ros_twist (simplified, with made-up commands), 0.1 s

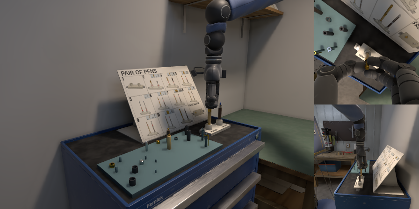R 633 -344 107, 0 0 -100, 37 -93 0, 0, tips 0 -12 159, 15 10 160, -15 5 158. Base. Camera 304 400 312, 62 -75 -23, -77 -63 -2

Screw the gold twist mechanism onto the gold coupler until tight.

twist: {linear: {x: 0.000, y: 0.014, z: -0.004}, angular: {x: -0.06, y: 0.00, z: -1.80}}
gripper: {position: 0.000}
thumb: {thumb_x: 0.000, thumb_y: 0.014, thumb_z: -0.016}
index: {index_x: 0.000, index_y: -0.004, index_z: -0.015}
middle: {middle_x: 0.000, middle_y: 0.000, middle_z: 0.000}
cmd_vel: {linear: {x: 0.000, y: 0.000}, angular: {z: 0.00}}
